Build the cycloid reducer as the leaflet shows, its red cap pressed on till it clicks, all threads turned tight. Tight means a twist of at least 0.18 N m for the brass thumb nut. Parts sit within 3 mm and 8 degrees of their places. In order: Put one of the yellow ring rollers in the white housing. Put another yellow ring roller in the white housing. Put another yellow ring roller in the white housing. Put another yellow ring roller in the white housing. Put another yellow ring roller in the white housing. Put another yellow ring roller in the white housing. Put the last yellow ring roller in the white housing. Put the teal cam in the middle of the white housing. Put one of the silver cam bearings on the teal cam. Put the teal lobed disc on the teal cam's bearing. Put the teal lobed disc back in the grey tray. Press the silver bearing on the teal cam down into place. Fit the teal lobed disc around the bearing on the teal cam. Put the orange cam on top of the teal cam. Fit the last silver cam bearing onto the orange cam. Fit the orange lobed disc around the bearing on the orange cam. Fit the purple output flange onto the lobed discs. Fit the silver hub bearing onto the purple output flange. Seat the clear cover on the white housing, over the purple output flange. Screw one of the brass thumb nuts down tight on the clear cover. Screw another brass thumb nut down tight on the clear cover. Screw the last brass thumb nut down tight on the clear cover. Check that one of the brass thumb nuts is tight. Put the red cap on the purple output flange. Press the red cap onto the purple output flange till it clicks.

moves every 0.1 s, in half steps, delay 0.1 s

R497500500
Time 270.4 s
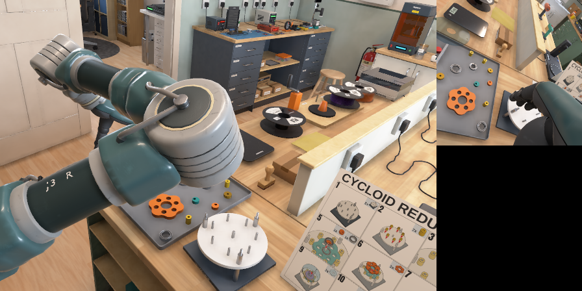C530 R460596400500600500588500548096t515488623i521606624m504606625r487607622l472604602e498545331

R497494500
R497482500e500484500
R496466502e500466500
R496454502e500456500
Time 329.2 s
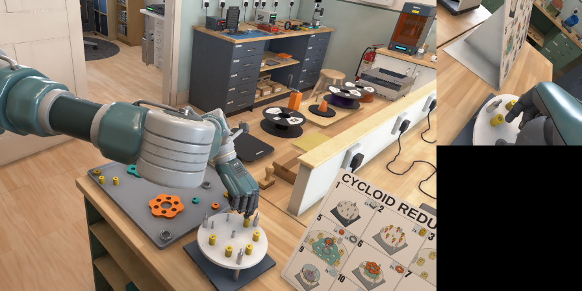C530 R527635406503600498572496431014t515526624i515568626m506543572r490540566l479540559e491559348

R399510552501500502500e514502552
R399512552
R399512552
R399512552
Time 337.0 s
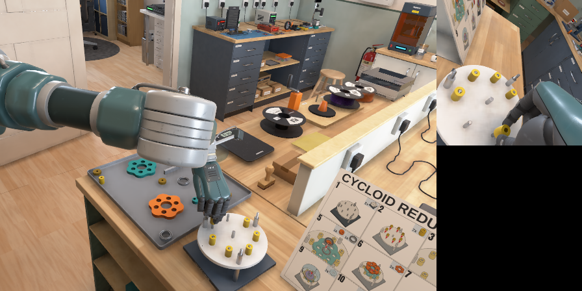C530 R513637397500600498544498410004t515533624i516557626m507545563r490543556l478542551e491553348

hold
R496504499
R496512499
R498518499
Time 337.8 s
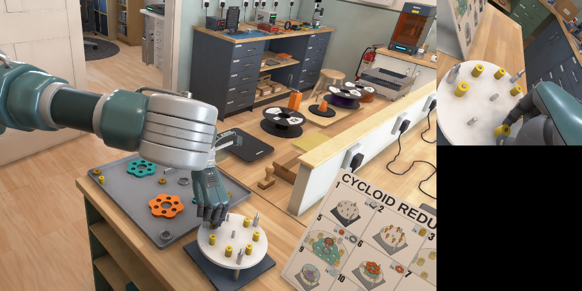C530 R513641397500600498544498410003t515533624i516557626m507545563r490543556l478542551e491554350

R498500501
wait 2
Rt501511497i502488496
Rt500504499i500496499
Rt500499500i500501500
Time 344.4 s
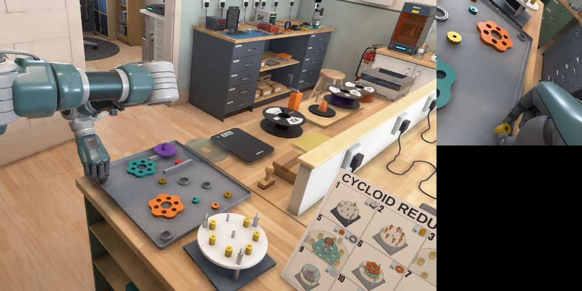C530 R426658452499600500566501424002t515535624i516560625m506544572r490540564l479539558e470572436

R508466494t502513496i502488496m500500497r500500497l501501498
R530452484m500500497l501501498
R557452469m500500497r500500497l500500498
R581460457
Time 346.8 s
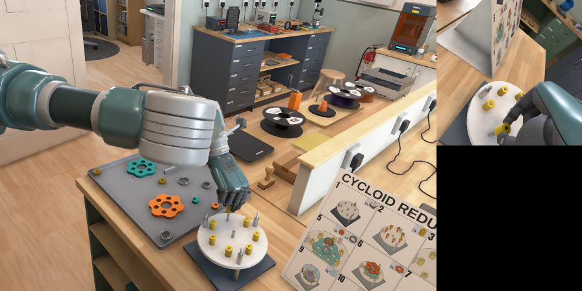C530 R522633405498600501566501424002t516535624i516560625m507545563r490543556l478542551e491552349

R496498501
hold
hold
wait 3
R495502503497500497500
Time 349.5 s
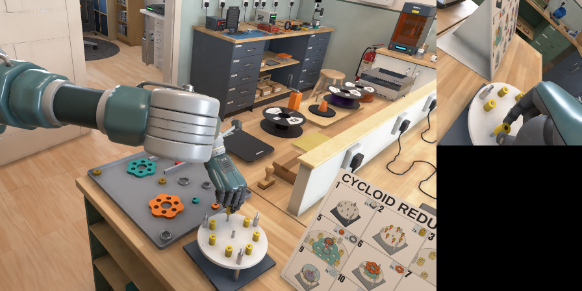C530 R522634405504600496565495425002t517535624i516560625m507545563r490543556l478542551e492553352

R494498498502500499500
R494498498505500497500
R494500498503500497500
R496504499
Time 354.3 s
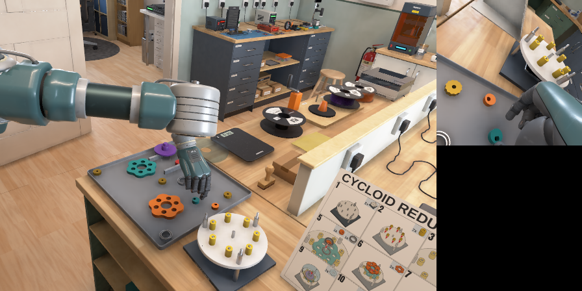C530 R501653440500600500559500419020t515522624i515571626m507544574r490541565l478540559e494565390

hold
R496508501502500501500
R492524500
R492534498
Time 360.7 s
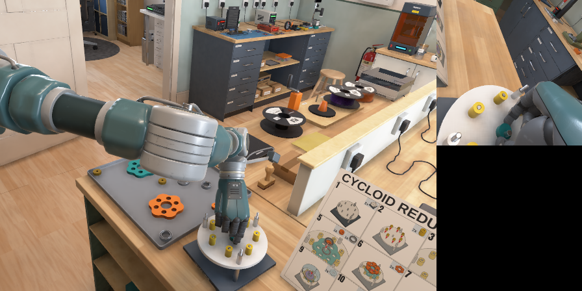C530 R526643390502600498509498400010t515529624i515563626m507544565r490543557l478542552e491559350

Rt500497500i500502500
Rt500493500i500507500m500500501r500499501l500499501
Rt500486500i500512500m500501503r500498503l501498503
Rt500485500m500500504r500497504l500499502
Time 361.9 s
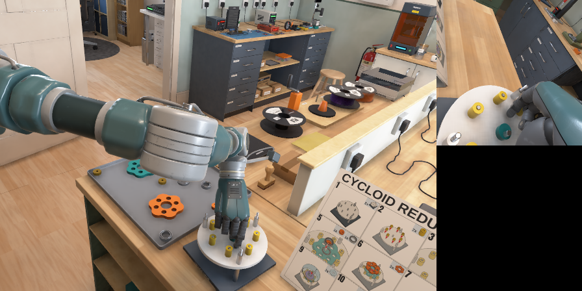C530 R526642391502600498509498400035t515510624i515577626m506543574r490540566l479539559e491559350

R488448542500480500500t500506500
R481456574500466500500
R473482598500454500500e515484556
R471508606499450502500t500501500
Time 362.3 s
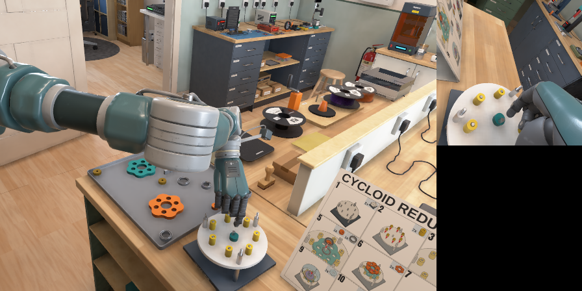C530 R523633401502600499526498403029t515516624i515577626m506543574r490540566l479539559e492556352

R471524608499448502500
R470530608501448502500
R470532608502448501500
R470532608502450501500
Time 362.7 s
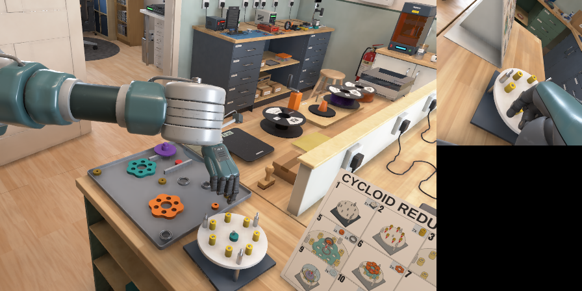C530 R518638424501600499559499419028t515517624i515577626m506543574r490540566l479539559e495556368

R470532608499450502500
R472532609499448502500
R473534607502448501500
R473536598502452501500
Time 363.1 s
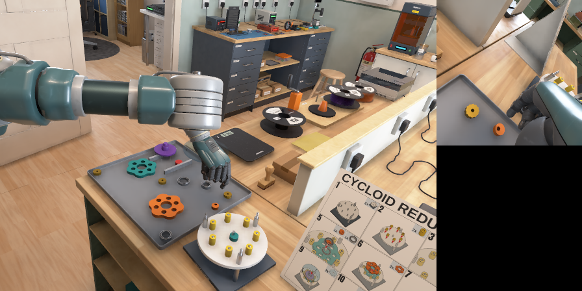C530 R512645446500600499584500446028t515517624i515577626m506543574r490540566l479539559e495559385

R479540571500466500500
R487542544500478500500
R492528519
R496510505
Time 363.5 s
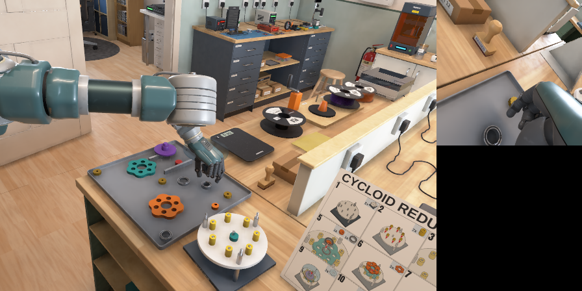C530 R509654460499600499594500467028t515517624i515577626m506543574r490540566l479539559e493563396

hold
hold
R494512500502498501500
R492524500e498510508
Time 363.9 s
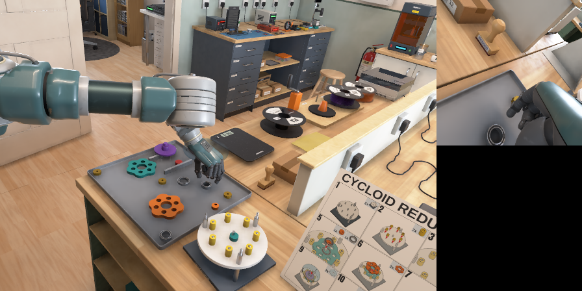C530 R509654460500600500594500467028t515517624i515577626m506543574r490540566l479539559e493564397

R494530498
R498522501
R498512499
hold
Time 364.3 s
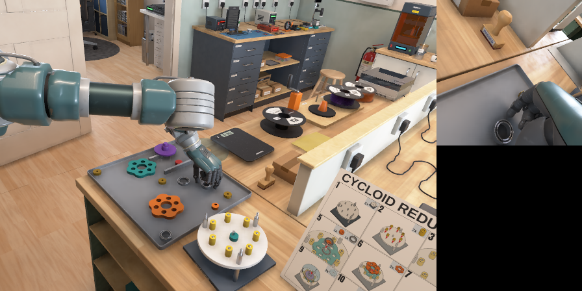C530 R508660460499600500595501468028t515517624i515577626m506543574r490540566l479539559e492566398

R496500499
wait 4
R496500499
Ri499500499
hold
hold
hold
Rt499505500i500496500
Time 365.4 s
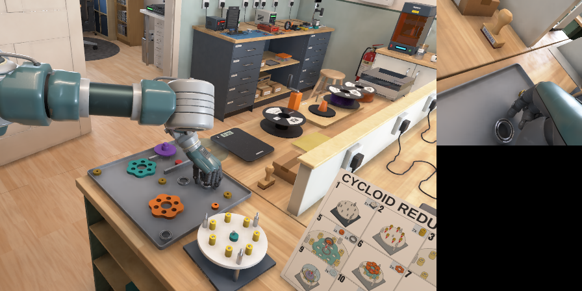C530 R508660460499600500595501468028t515517624i515577625m506543574r490540566l479539559e492567399

Rt500505500
hold
R498500499t500504500i500496500
Rt500504500
Ri500496500
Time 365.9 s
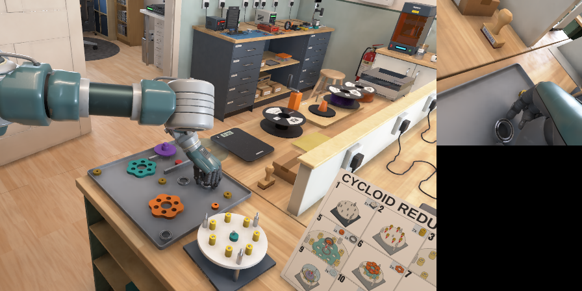C530 R508660460499600500595501467022t515521624i515573625m506543574r490540566l479539559e492567398

Rt500504500i500496500
Rt500504500
Rt500505500i500496500
Rt500501500i500501500
Rt500506499i501495499
Rt501511497i502490498m500500497r500500497l500500498
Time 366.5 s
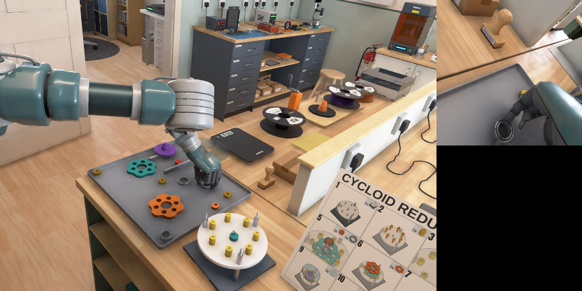C530 R508660460499600500595501468017t515524625i515569625m506543574r490540566l479539559e492567398

Rt501515496i502486497l501500497
Rm500500497r500500497
R497486495i501486497m500500497r500500497l501501498
R500464485i501487497m500500497r500500497l500500498
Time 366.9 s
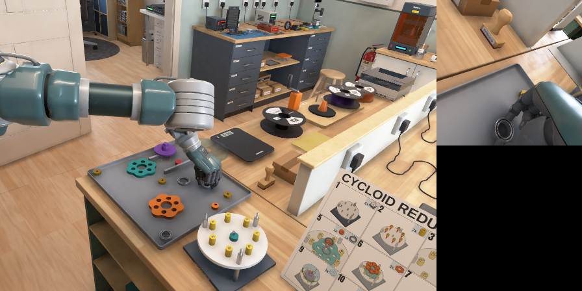C530 R508660460499600500595501467014t515526624i516568625m506543571r490540563l479540557e492567398

R506444464i501486496m500500497l500500498
R511438432i502486496m500500497r500500497l500500498
R519446408
R522454396m500500497r500501497l500501498
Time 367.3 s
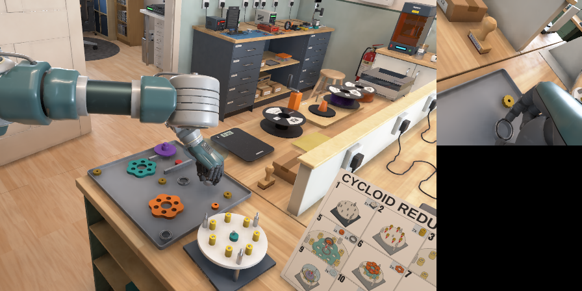C530 R509651453499600500595501468014t515526624i515568625m506543567r490540560l479540554e495561389

R523458394
R523460394
R523462394m500501498r500501499l500501498e481496374
R523462394e471504373
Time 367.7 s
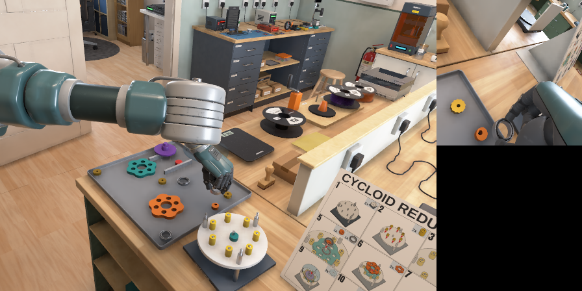C530 R515642431500600501595501468014t515526624i515568625m506543564r490541557l478541552e495555365

R525460393e461506378
R525460395t502514497m500501500r499501499e451506382
R523466394
R522478396
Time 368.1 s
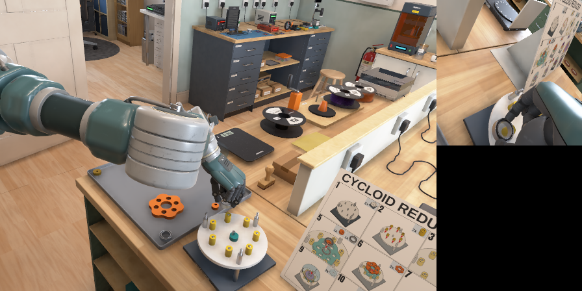C530 R521634409500600500595500468015t515526624i515568625m506544563r490542556l478542551e487556339

R519502414
R512532445
R505540476
R499522496
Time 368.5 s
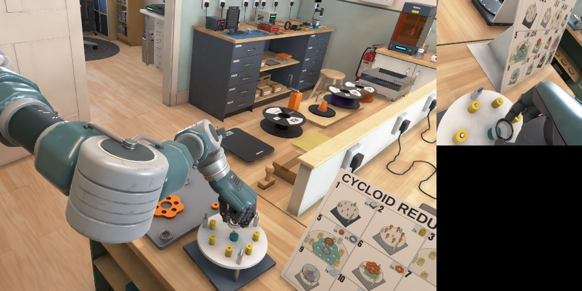C530 R525634391500600500595500468015t516526624i515568625m506545563r490542556l478542551e477559323

hold
hold
R496498499
hold
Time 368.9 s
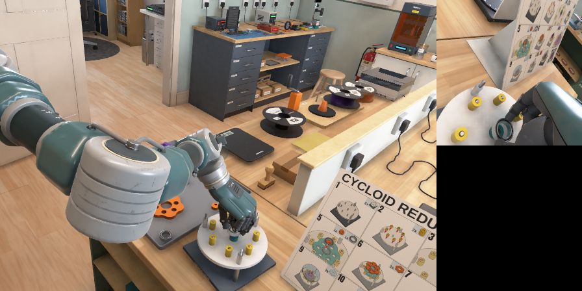C530 R525637390500600500595500468015t516526624i515568625m506545563r490542556l478542551e477560324

R498500499
R498502499
R500506500
R501508498501500498500
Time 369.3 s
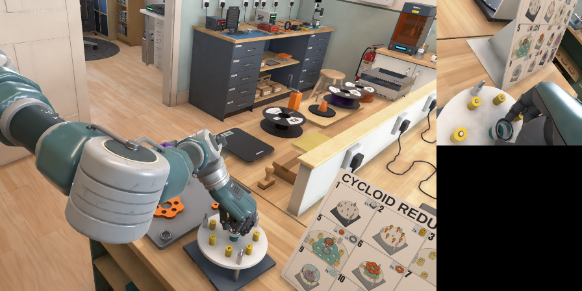C530 R526638390500600500595500468015t516526624i515568625m506545563r490542556l478542551e477560324

R501510498
R499510498
R498510499
R498510501
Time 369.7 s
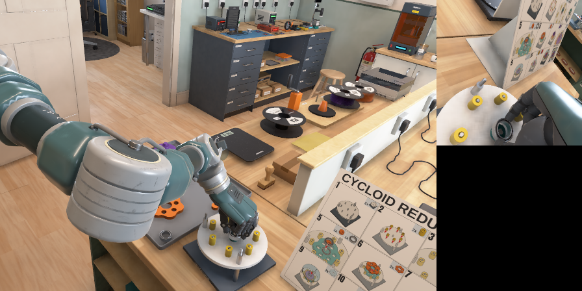C530 R526640390500600500595500468015t516526624i515568625m506545563r490542556l478542551e478560324

R496508501
R496508499
hold
hold
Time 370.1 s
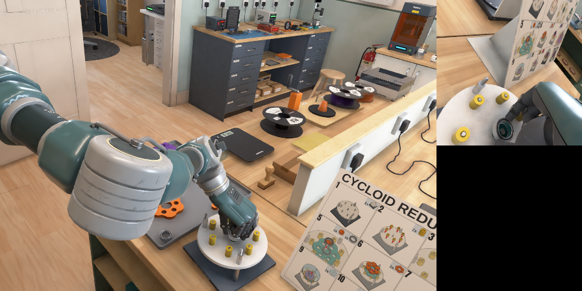C530 R526641390501600501595499468015t516526624i515568625m506545563r490542556l478542551e478560325

hold
R496496499
R496488499
R496488499
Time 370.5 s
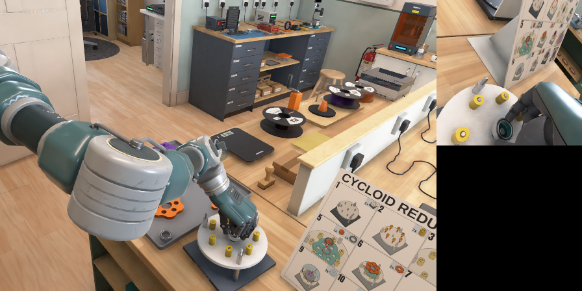C530 R526641390500600500595500468015t516526624i515567625m506545563r490542556l478542551e478560324

hold
R496496501
hold
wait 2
R498498501t500514496r500501500
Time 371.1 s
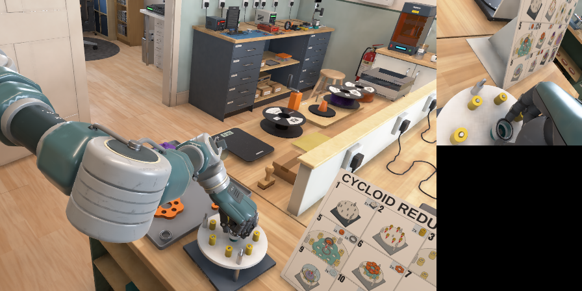C530 R526640390501600500595500468015t516526624i515567625m506545563r490542556l478542551e477560324

hold
hold
hold
hold
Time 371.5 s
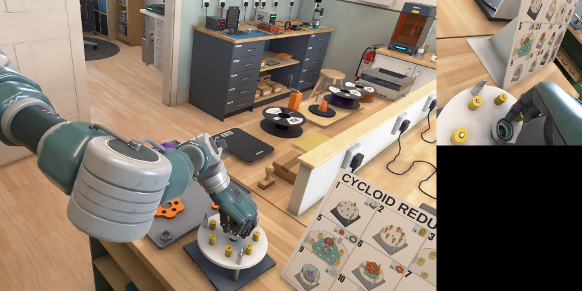C530 R526639390501600500595500468015t515526624i515567625m506545563r490543556l478542551e478560324

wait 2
R496500501501500498500
R496502501501500496500
R496504501501500496500
R496506499
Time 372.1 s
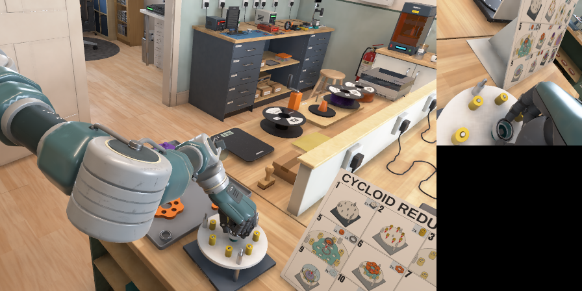C530 R526640390502600501595498468015t515526624i515567625m506545563r490543556l478542551e478560324

R498508499
R498508499
hold
hold
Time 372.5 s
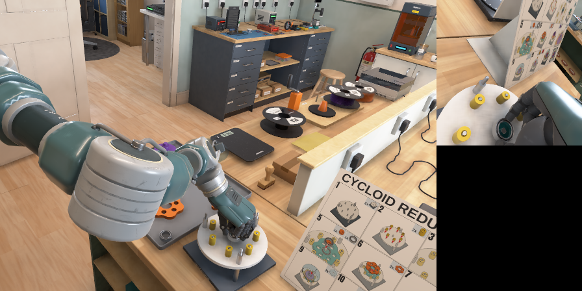C530 R526642390502600501595498468015t515526624i515567625m506545563r490543556l478542551e478560325

hold
R498500501
R498502501
R498504499
R496504499
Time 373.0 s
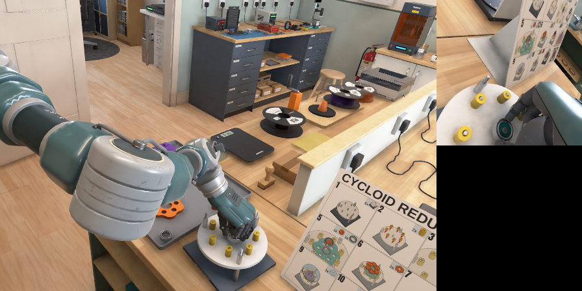C530 R526642390502600501595498468015t515526624i515567625m506545563r490543556l478542551e478560325

hold
hold
hold
R498500501t503520494i503481494
R498502501t503522493i503479493
